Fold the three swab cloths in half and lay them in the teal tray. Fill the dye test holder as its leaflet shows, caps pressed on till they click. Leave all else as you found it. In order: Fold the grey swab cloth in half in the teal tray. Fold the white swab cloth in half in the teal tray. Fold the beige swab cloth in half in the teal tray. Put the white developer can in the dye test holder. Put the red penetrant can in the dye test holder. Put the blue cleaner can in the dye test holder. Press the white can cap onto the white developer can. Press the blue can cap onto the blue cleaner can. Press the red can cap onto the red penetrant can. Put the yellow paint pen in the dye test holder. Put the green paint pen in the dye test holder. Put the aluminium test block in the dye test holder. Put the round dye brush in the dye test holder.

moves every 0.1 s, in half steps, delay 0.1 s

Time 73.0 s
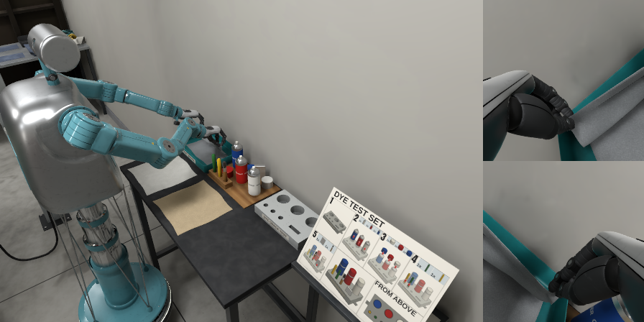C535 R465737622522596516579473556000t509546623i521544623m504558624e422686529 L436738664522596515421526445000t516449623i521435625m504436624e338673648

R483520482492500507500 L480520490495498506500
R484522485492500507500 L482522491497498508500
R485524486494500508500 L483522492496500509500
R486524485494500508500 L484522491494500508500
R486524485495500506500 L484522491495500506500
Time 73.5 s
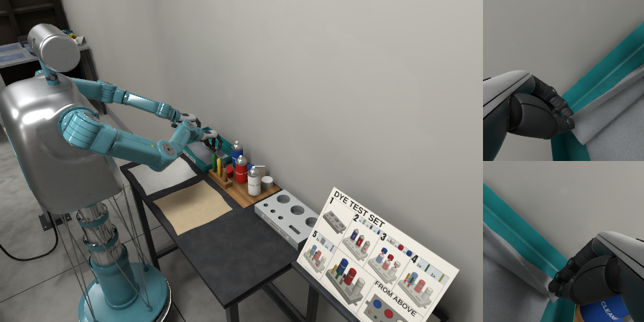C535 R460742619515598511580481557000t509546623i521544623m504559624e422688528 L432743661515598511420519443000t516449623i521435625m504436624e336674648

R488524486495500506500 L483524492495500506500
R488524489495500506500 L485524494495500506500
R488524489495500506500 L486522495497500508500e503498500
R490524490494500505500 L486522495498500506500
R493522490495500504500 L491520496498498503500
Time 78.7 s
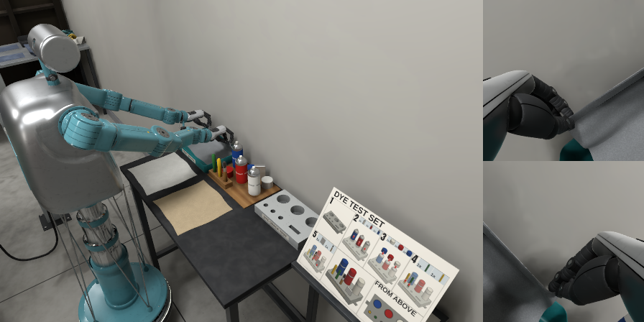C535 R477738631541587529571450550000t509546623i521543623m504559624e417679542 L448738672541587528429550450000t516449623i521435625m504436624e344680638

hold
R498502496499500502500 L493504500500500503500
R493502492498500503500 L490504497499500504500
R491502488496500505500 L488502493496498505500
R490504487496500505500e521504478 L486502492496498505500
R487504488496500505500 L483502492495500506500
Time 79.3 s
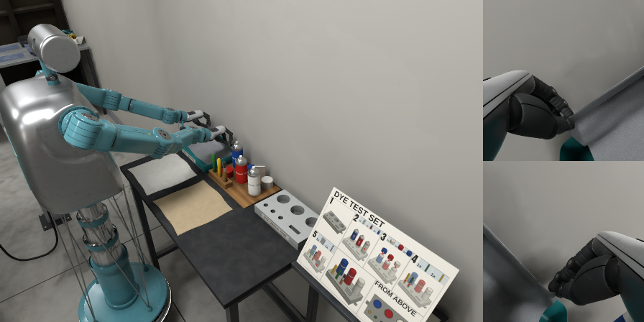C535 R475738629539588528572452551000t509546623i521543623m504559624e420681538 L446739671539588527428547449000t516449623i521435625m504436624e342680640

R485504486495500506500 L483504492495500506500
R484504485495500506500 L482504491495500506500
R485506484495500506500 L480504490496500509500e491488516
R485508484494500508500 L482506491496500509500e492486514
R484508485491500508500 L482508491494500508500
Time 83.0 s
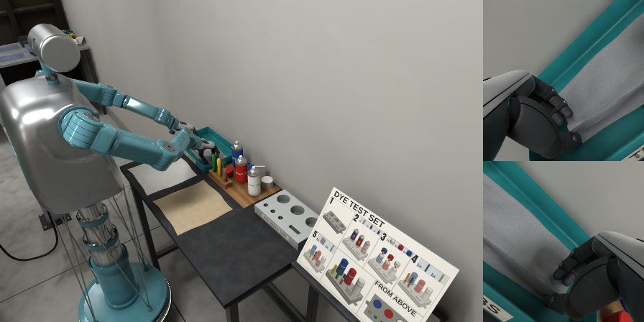C535 R455753615507600505581491558028t516525624i521568625m504567626e423686528 L426753657507600505419509443024t515473624i521434625m504434626e336677646

Rt499502500
Ri501498500
hold
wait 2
R500488500 L500490500e502488507
R498478499 L498478499
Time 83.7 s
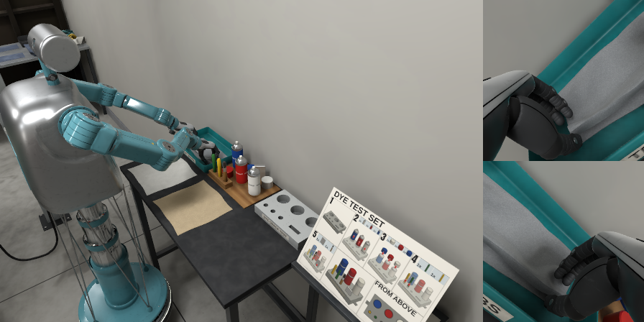C535 R455753615507600505581492558025t515526624i521566625m504567626e423686528 L426753657507600505419509443025t515473624i521434625m504433625e336676647

R498470499e519490491 L498470499
R498466499 L497468498
R497462498 L497462498
R495460494 L495460496
R492458494501500498500 L492458494501500498500
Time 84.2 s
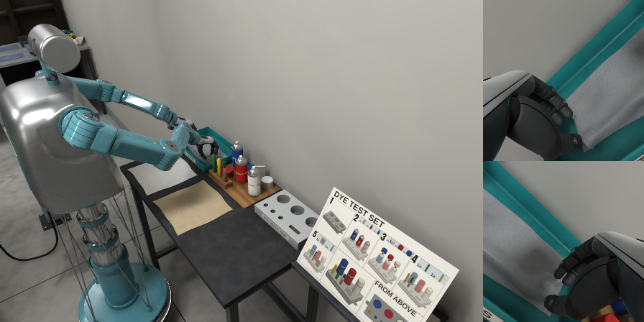C535 R454744614507600505581491558025t515526624i521566625m504567626e428684524 L426744657507600505419509443025t515473624i521434625m504433625e334672651

R492458494 L489456494
R489458492501500498500 L489458492501500498500
R486458489500500497500 L487460490
R482462487500500497500 L482462487501500498500
R480466487501500498500e512494487 L481464486502500497500e479482515
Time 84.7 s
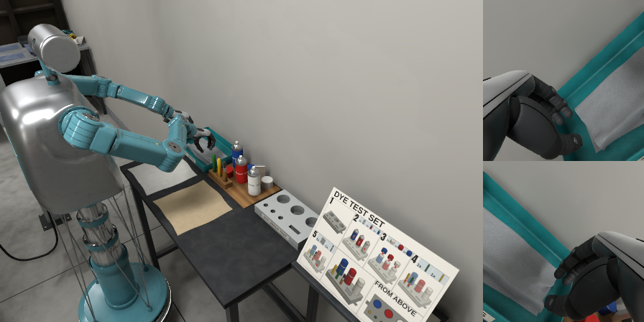C535 R451733612509599506581489558025t515526624i521566625m504567626e431683520 L423733655509599506419511443025t515473624i521434625m504433625e328668655

R481472486502500497500e511494486 L481470486
R482474487 L481474486501500498500
R484476488 L483476490
R484480491500500500500 L487480490501500498500
L494488495
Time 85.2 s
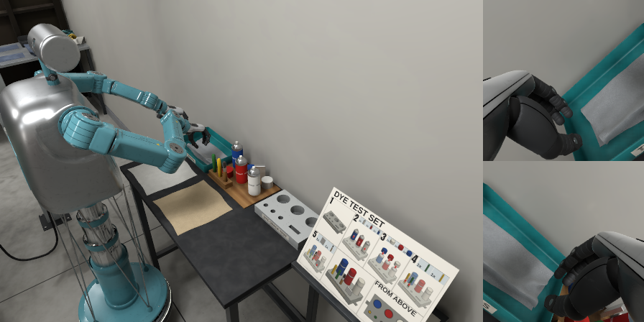C535 R446725608511599508581487557025t515526624i521566625m504567626e433682517 L418725651511599508419514443025t515473624i521434625m504433625e324665657

R498498499
L500500500
hold
B499500500
B490500500
B475500500
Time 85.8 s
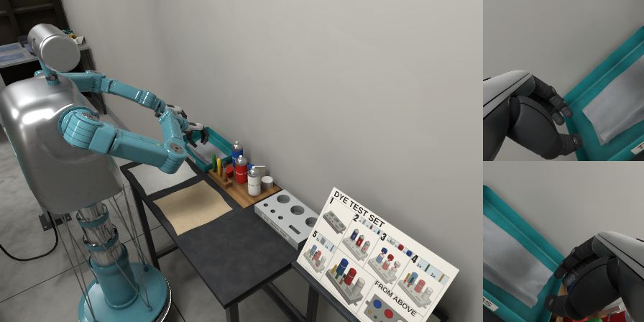C535 R445725608511599508581487557025t515526624i521566625m504567626e432682516 L417725651511599508419514443025t515473624i521434625m504433625e322664657

R495496496501500498500 B463500500
R492494494 B461500500
B470500501
B486500501
hold
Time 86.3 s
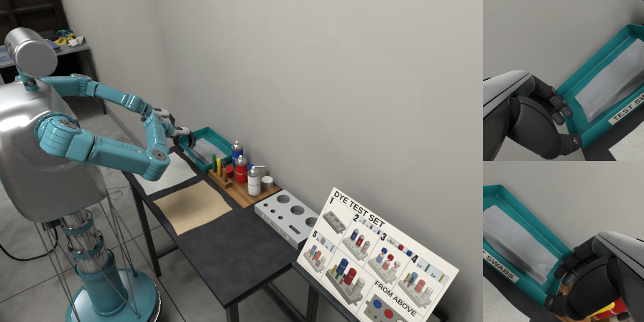C535 R430724597512599508581486557025t515526624i521566625m504567626e419682507 L402724640512599508419515443025t515473624i521434625m504433625e309665647

L505504504
hold
hold
hold
hold
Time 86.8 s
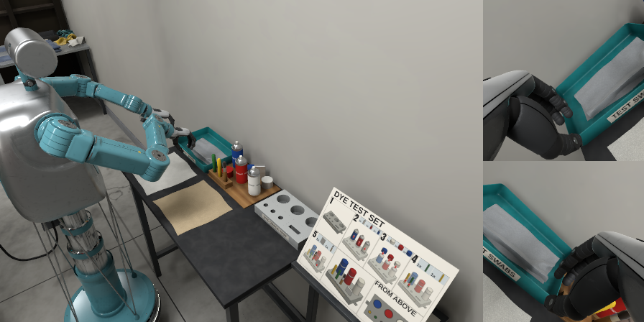C535 R431724598511599508581486557025t515526624i521566625m504567626e419682507 L403724641512599508419514443025t515473624i521434625m504433625e309665647

R494504495t500497500i500503500m500503499 L494504495t500502500i500497500m500498500
R482508487499500502500t500492500i500509500m500508499 L482508487499500502500t500508500i500492500m500492500
R477510480t500488500i500513500m500512500 L478510483t500513500i500487500m500487500
R477512480499502502500 L476512482499500502500
R474514481498502503500 L473514480498500503500
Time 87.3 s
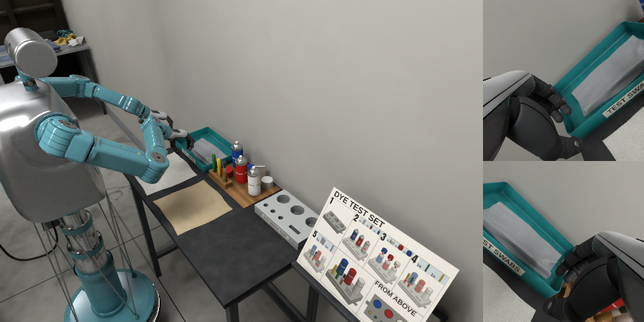C535 R428726595511599507581487557043t515518624i521576625m504576625e419684505 L399726638511599508419513443043t515482624i521424625m504424626e307666647

R471514479 L472514477498502503500
R468514476498500503500 L469516475498502503500
R466516475 L466516475498500503500
R468516473498500503500 L465516474498500503500
R466518472498502503500e496510485 L464518471499502504500e484504501
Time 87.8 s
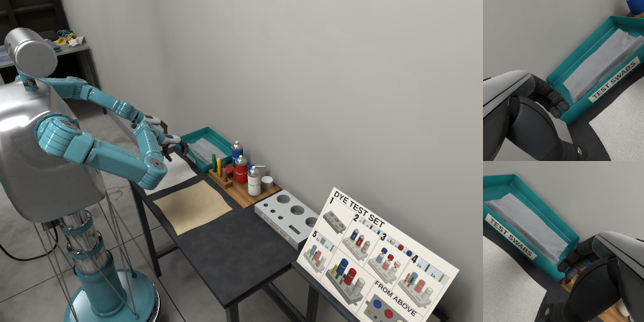C535 R419730589508599506582490557050t515514624i521580625m504580625e417688501 L391730631508600505418510443051t515486624i521420625m504420626e302668647

R463518473498502503500 L464518471498502503500e487502500
R461518471498502503500 L464518471498500503500
R460520470496500505500 L461520471496500505500
R463520470 L460520470
R463520470498500503500 L461520469498502503500
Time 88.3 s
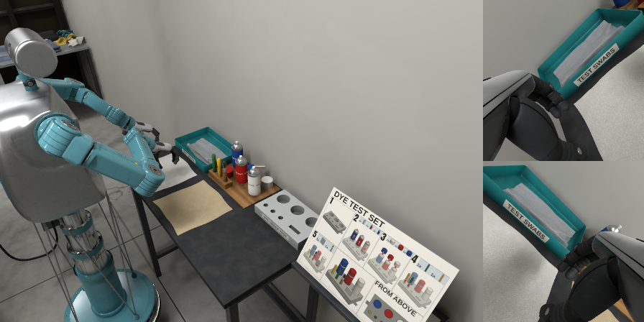C535 R409735581505600504582494556050t515514624i521580625m504580625e414692496 L381735624505600503418506444051t515486624i521420625m504420625e297670647

R461520471498502503500 L463522470498502503500
R463524473498502503500 L463524473498500503500
R465528474 L465526474498500503500
R465528474499500502500e490512487 L466528475
R466528475499500502500 L466530475500500503500e492512494
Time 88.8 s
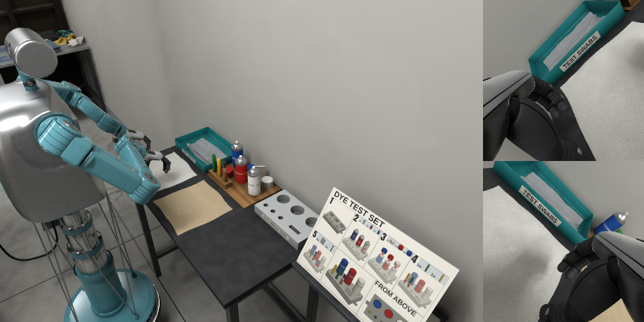C535 R399742573503600502583497556050t515514624i521580625m504580625e410697492 L371741616503600501417503444051t515486624i521420625m504420625e292674645

R470528477499500502500 L470528477
R473528480499500502500 L474528478499500502500
R478530483499500502500 L476530482
R482532487 L482530487
R489532492 L489530492
